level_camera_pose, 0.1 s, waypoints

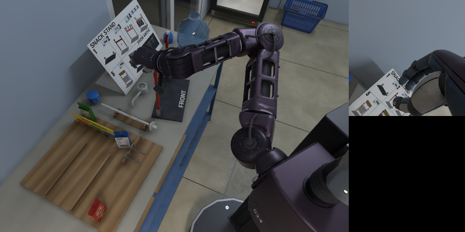R -107 556 579, -22 86 45, -81 -42 41, 18, tips 13 24 104, 20 55 105, 5 55 105, -9 34 55, -18 33 50. Base. Camera 962, 0 82 57, 100 0 0
R473639395478586545419458541018t500500500i500500500m500500500r500500500l500500500 B500500500

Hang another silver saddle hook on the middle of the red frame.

Ri500501500r500500499 B559546500
